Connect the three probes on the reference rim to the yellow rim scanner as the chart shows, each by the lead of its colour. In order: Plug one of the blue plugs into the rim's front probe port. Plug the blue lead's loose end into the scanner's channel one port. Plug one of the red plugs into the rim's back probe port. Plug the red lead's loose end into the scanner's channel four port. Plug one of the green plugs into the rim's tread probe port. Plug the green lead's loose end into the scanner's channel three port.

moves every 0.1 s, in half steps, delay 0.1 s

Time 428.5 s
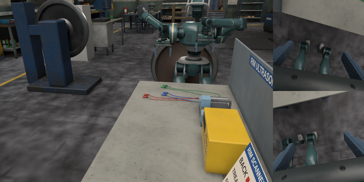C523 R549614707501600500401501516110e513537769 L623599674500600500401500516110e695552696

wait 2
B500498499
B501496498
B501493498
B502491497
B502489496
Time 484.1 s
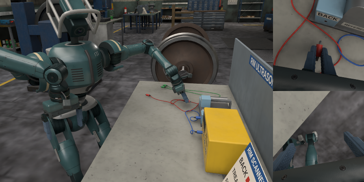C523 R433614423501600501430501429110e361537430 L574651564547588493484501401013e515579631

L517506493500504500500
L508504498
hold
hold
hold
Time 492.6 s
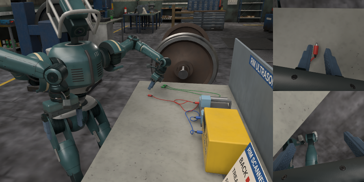C523 R433614423501600501430501429110e361537430 L517646609458588520543500590028e488573646

L493512505
hold
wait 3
L501500498
hold
L503500499
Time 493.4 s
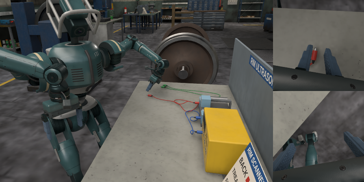C523 R433614423501600501430501429110e361537430 L515650610457588519540500592028e486573647

hold
hold
L506510494502498501500
L510520490502496501500
L510530490500496500500
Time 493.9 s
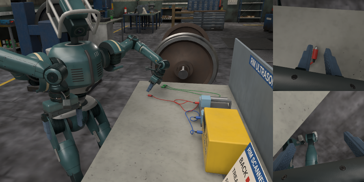C523 R433614423501600501430501429110e361537430 L516651609457588519539500592028e488573646

L508534493500496500500
L505530496
L503526499
L500518500
L500510500
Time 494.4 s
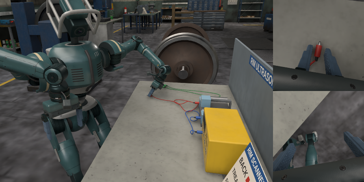C523 R433614423501600501430501429110e361537430 L517659608456588518537500593028e494574644

hold
hold
L500502500500500500473
hold
hold
hold
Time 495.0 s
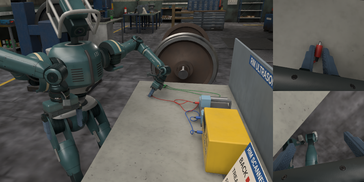C523 R433614423501600501430501429110e361537430 L517660608456588518537500593014e495574644

hold
hold
L501488489
L502472476
L506466451502508501500e525514488
L510470431503516499500
